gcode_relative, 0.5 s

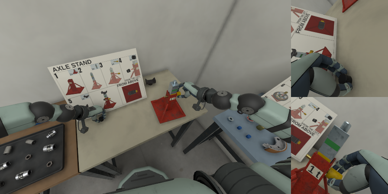R 465 -244 129, 34 39 -86, 90 13 42, 15, tips 13 25 104, 20 53 105, 5 53 105, -8 32 49. L 452 177 17, -1 0 -100, -71 70 1, 18, tips 13 -22 104, 20 -52 106, 5 -54 105, -9 -34 55. Base. Camera 129 -14 552, 62 -11 -77, -17 -99 0

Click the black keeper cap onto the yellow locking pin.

T1 G91 G1 X0.0 Y0.0 Z0.0 A0.0 B0.0 C0.0 S0.1
T2 G91 G1 X0.0 Y0.0 Z0.0 A0.0 B0.0 C0.0 S0.0
T2 M100 (thumb) 2.8 -19.5 -5.4
T2 M100 (index) -2.6 10.5 -3.4
T2 M100 (middle) -2.0 11.7 -5.4
